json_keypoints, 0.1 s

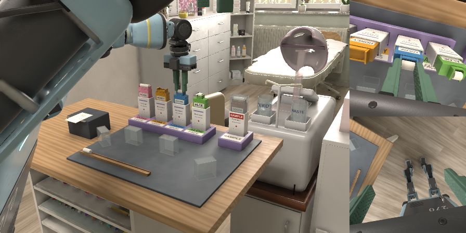R 431 32 506, 0 0 -100, 0 -100 0, 110. L 493 679 178, 0 0 -100, 72 -69 0, 21. Base. Camera 288 -479 534, 14 92 -37, 99 -17 -4
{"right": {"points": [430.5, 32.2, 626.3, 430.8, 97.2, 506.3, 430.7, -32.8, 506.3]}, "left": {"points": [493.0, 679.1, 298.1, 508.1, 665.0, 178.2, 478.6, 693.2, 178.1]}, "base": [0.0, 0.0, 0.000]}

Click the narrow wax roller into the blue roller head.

{"right": {"points": [430.7, 32.4, 626.1, 430.9, 97.5, 506.2, 430.8, -32.5, 506.1]}, "left": {"points": [493.0, 679.1, 288.3, 504.1, 668.7, 168.3, 482.5, 689.3, 168.2]}}
